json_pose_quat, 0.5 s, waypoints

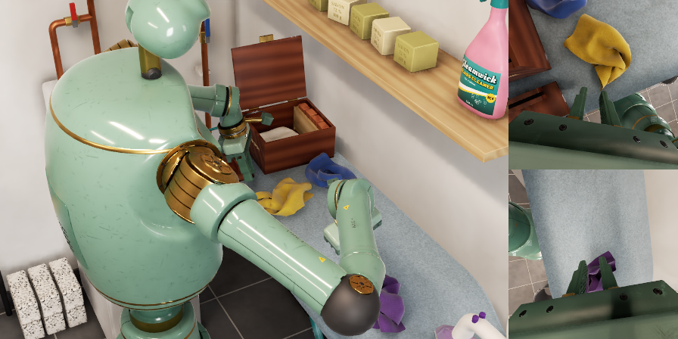R 386 -206 998, 28 31 -91, 94 10 33, 23. L 317 186 957, 22 -15 -96, -53 -85 1, 24. Base. Camera -268 -1173 2016, 33 75 -58, 91 -41 -1
{"right": {"position": [0.386, -0.206, 0.998], "rotation": [0.008, 0.638, 0.740, 0.213], "gripper": 0.023}, "left": {"position": [0.317, 0.186, 0.957], "rotation": [0.041, 0.953, -0.272, 0.130], "gripper": 0.024}, "base": [0.000, 0.000, 0.000]}

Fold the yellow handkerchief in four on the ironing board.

{"left": {"position": [0.308, 0.174, 0.923], "rotation": [0.067, 0.942, -0.241, 0.224]}}
